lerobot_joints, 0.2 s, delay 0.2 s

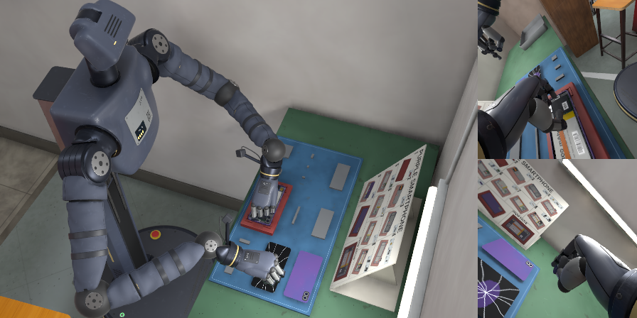R joints 23 54 -43 116 3 -51 58, 569 -254 150, 43 -2 -90, 90 8 43, 0, tips 21 44 80, 18 47 124, 6 43 74, -10 40 66, -23 39 60. L joints 36 22 -54 90 69 -70 -48, 457 7 45, 0 -1 -100, 6 100 -1, 15, tips 17 -25 107, 17 -68 108, 7 -43 74, -10 -40 66, -21 -39 59. Torso joints 825. Camera 719 -955 1548, -20 60 -78, 96 26 -5
{"right_j1.pos": 22.6, "right_j2.pos": 53.7, "right_j3.pos": -42.6, "right_j4.pos": 115.9, "right_j5.pos": 2.5, "right_j6.pos": -51.4, "right_j7.pos": 58.2, "right_grip.pos": 0, "right_thumb_x.pos": 21.4, "right_thumb_y.pos": 44.0, "right_thumb_z.pos": 80.3, "right_index_x.pos": 17.6, "right_index_y.pos": 47.4, "right_index_z.pos": 124.4, "right_middle_x.pos": 6.0, "right_middle_y.pos": 43.1, "right_middle_z.pos": 74.3, "right_ring_x.pos": -9.9, "right_ring_y.pos": 40.2, "right_ring_z.pos": 66.3, "right_little_x.pos": -22.7, "right_little_y.pos": 38.9, "right_little_z.pos": 59.9, "left_j1.pos": 36.2, "left_j2.pos": 22.4, "left_j3.pos": -53.6, "left_j4.pos": 90.2, "left_j5.pos": 68.7, "left_j6.pos": -69.8, "left_j7.pos": -48.2, "left_grip.pos": 16, "left_thumb_x.pos": 17.1, "left_thumb_y.pos": -25.2, "left_thumb_z.pos": 106.9, "left_index_x.pos": 17.2, "left_index_y.pos": -67.7, "left_index_z.pos": 107.7, "left_middle_x.pos": 6.5, "left_middle_y.pos": -43.2, "left_middle_z.pos": 74.0, "left_ring_x.pos": -9.6, "left_ring_y.pos": -40.2, "left_ring_z.pos": 65.8, "left_little_x.pos": -21.3, "left_little_y.pos": -39.1, "left_little_z.pos": 58.9, "t1.pos": 824.6}

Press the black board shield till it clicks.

{"right_j1.pos": 22.6, "right_j2.pos": 53.7, "right_j3.pos": -42.6, "right_j4.pos": 115.9, "right_j5.pos": 2.5, "right_j6.pos": -51.4, "right_j7.pos": 58.2, "right_grip.pos": 0, "right_thumb_x.pos": 21.2, "right_thumb_y.pos": 44.8, "right_thumb_z.pos": 80.9, "right_index_x.pos": 16.7, "right_index_y.pos": 47.6, "right_index_z.pos": 124.1, "right_middle_x.pos": 6.0, "right_middle_y.pos": 43.1, "right_middle_z.pos": 74.2, "right_ring_x.pos": -9.9, "right_ring_y.pos": 40.2, "right_ring_z.pos": 66.5, "right_little_x.pos": -22.3, "right_little_y.pos": 38.6, "right_little_z.pos": 60.5, "left_j1.pos": 36.7, "left_j2.pos": 22.3, "left_j3.pos": -53.7, "left_j4.pos": 90.1, "left_j5.pos": 68.7, "left_j6.pos": -70.3, "left_j7.pos": -47.8, "left_grip.pos": 14, "left_thumb_x.pos": 17.0, "left_thumb_y.pos": -25.6, "left_thumb_z.pos": 105.9, "left_index_x.pos": 17.1, "left_index_y.pos": -64.3, "left_index_z.pos": 107.3, "left_middle_x.pos": 6.5, "left_middle_y.pos": -43.3, "left_middle_z.pos": 74.7, "left_ring_x.pos": -9.7, "left_ring_y.pos": -40.4, "left_ring_z.pos": 66.5, "left_little_x.pos": -21.1, "left_little_y.pos": -39.1, "left_little_z.pos": 59.5, "t1.pos": 824.5}
